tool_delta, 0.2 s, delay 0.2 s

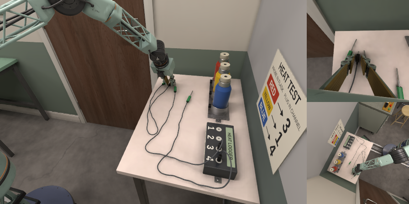R 61 702 1039, 21 88 42, 89 0 -45, 26. Camera 731, -5 64 77, 100 7 0

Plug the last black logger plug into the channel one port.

R499500502500500500474
